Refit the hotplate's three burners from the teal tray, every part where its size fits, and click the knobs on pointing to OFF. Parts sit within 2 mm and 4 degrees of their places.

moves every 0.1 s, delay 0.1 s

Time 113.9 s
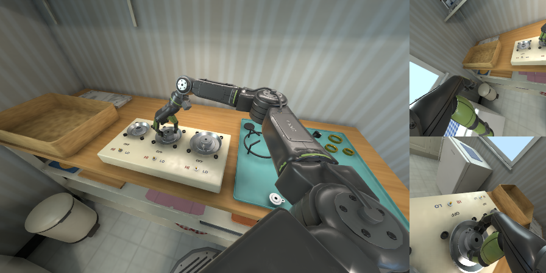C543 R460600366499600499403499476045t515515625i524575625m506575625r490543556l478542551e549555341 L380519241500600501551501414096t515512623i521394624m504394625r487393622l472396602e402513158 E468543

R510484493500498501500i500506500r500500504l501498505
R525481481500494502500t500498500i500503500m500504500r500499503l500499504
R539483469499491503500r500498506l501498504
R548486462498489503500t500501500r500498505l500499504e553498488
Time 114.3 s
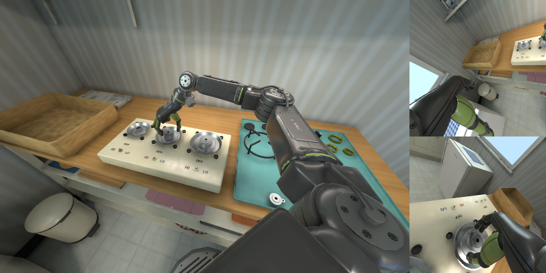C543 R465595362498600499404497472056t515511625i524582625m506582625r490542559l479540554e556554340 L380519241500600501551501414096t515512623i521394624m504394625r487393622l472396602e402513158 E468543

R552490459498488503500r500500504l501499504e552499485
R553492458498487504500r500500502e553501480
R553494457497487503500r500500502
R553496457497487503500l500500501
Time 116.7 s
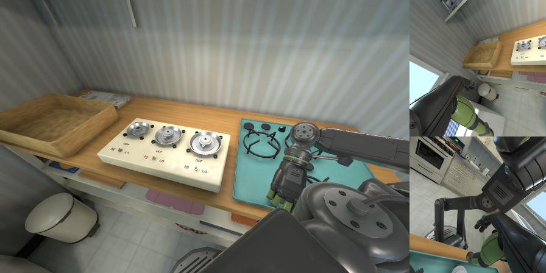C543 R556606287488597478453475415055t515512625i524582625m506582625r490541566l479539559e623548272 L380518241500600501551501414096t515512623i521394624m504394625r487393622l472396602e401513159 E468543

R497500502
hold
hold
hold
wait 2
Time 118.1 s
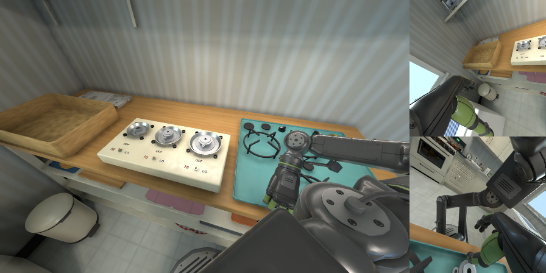C543 R556615287488597478454475415055t515512625i524582625m506582625r490541566l479539559e622548276 L380518241500600501551501414096t515512623i521394624m504394625r487393622l472396602e401513159 E468543

R500501501
hold
hold
hold
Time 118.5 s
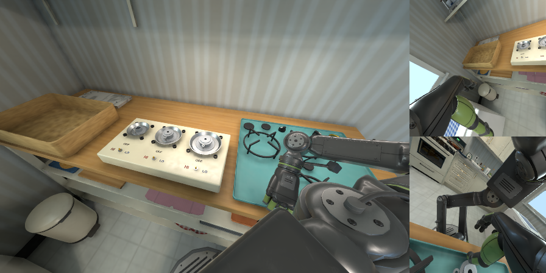C543 R556615287488597478454475415055t515512625i524582625m506582625r490541566l479539559e622548277 L380518241500600501551501414096t515512623i521394624m504394625r487393622l472396602e401513159 E468543

R500500504
R501500509
R503499514
R503499517
R503500515
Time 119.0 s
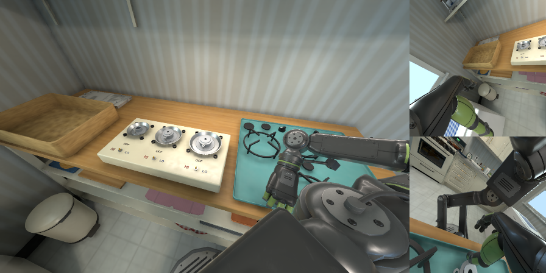C543 R557615291488597478454475415055t515512625i524582625m506582625r490541566l479539559e622549278 L380518241500600501551501414096t515512623i521394624m504394625r487393622l472396602e401513159 E468543

R502500511
R500498505
R499495500
R499489498
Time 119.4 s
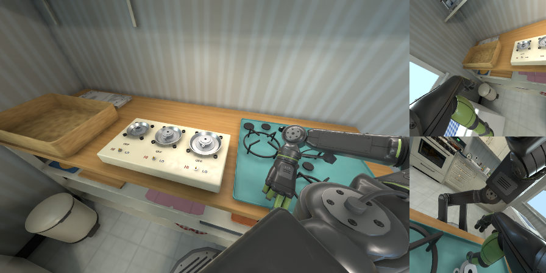C543 R558615295488597478454475415055t515512625i524582625m506582625r490541566l479539559e621549281 L380518241500600501551501414096t515512623i521394624m504394625r487393622l472396602e401513159 E468543

R499485499
R499489500e500503497
Re500503499
hold
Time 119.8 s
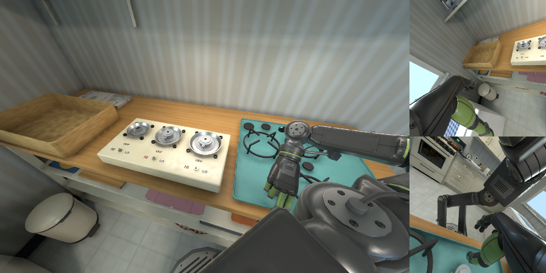C543 R558610294488597479454475415055t515512625i524582625m506582625r490541566l479539559e622550279 L380518241500600501551501414096t515512623i521394624m504394625r487393622l472396602e401513159 E468543

R500500501
R500499501500500499500t500501500i500499500m500499500
R500494503501500499500t499500500
R501489506503500498500t499500500
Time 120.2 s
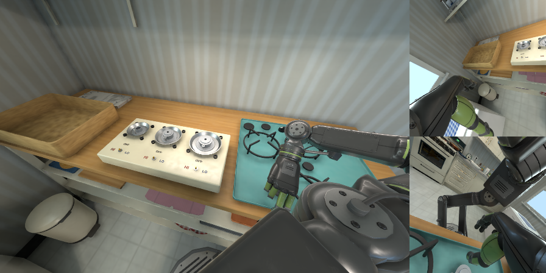C543 R558610294489597479453476415054t515512625i524582625m506582625r490541566l479539559e622550278 L380518241500600501551501414096t515512623i521394624m504394625r487393622l472396602e401513159 E468543

R505488514508500495500t500500499
R508490523512500493500t501500500
R509497526512500494500
R508504523510500495500
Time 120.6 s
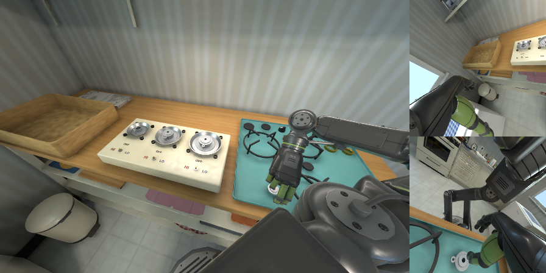C543 R561606302496600492452491413054t515512624i524581625m506581625r490541566l479539559e622550278 L380518241500600501551501414096t515512623i521394624m504394625r487393622l472396602e401514159 E468543

R504507514506500496500
R501507506
R500504502
hold
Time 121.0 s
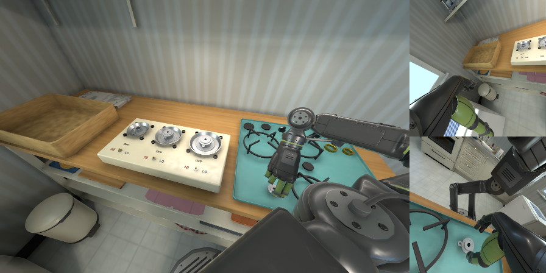C543 R563609307500600499452499412054t515512624i524581625m506581625r490541566l479539559e622550279 L380518241500600501551501414096t515512623i521394624m504394625r487393622l472396602e401513158 E468543

hold
hold
R500508503501500500500t500501500
R500516505t500506500i499497500m500497500l500500499
R500518505t500501500i500499500m500499500l500501500
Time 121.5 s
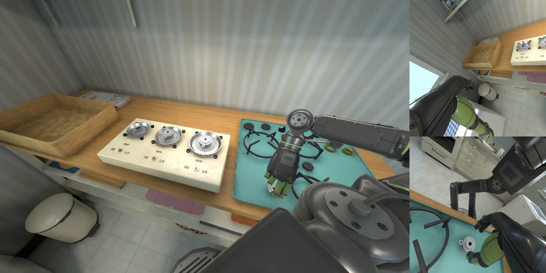C543 R563611308500600500452500412053t515513624i524581625m506581625r490541566l479539559e622550280 L380518241500600501551501414096t515512623i521394624m504394625r487393622l472396602e401513159 E468543

R499516503t500508499i499496499m500496499r500500499l500501499
R499512501t499498500i500501500m500501500r500499500l500500501
R499509500i500501500m500501500
R500505500r500500501
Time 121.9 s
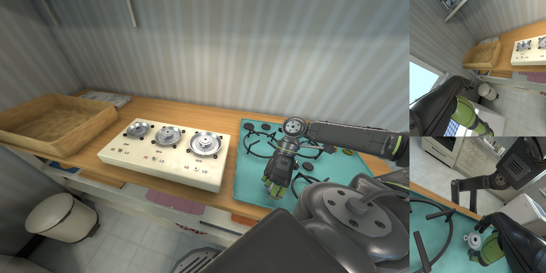C543 R563618309500600500452500412047t515517624i523579625m506579625r490540565l478539559e621550282 L380518241500600501551501414096t515512623i521394624m504394625r487393622l472396602e401513158 E468543

R500503501t500498500e501504499
hold
hold
hold
